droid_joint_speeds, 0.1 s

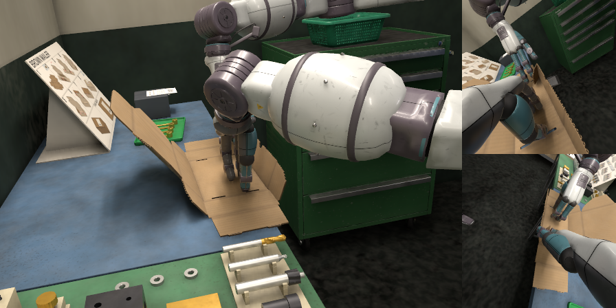R joints 112 33 -87 72 96 -78 -47, 838 -163 913, -3 -37 -93, 8 92 -37, 35, tips 72 128 92, 37 177 120, 6 190 125. L joints 91 33 -59 76 90 -71 -46, 832 104 873, 0 0 -100, -20 98 0, 38, tips 21 -29 153, 30 -87 154, 6 -88 154. Torso joints 422. Base. Camera 848 883 1243, 0 -93 -38, -100 3 -9

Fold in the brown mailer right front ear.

[-0.02, 0.06, 0.05, -0.13, 0.02, -0.06, -0.19, 0.70, 0.000, 0.000, 0.000, 0.000, 0.000, 0.000, 0.000, 0.000, 0.000, 0.00, 0.00, 0.00, 0.00, 0.00, 0.00, 0.00, 0.66, 0.000, 0.000, 0.000, 0.000, 0.000, 0.000, 0.000, 0.000, 0.000, 0.000, 0.000, 0.000, 0.00]
